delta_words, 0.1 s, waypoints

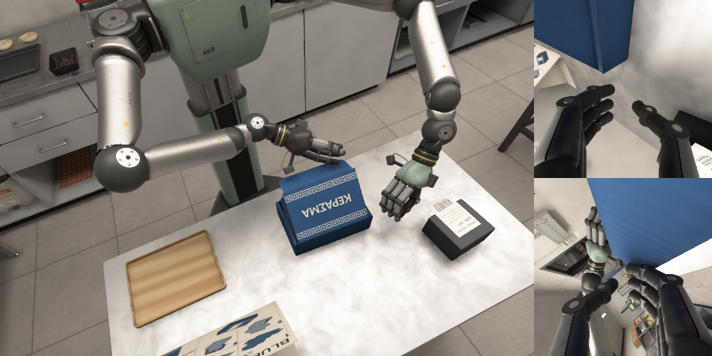R 119 670 575, 92 37 -14, -24 80 54, 13, tips 0 -16 145, 23 13 146, 0 15 146, -23 15 147. L 269 773 439, -39 76 -52, 78 57 26, 26, tips 0 22 145, 23 -20 147, 0 -21 147, -23 -21 147. Base. Camera 867, -9 80 60, 99 11 0

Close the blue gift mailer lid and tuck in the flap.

R right 0 tipaway 0 open 1t500500500i500501500m500501501r500500500 L left 5 down 7 near 10 tipaway 4 ccw 2 tipleft 3 close 1t500498500i500501500m500502500r500502500 B500500501
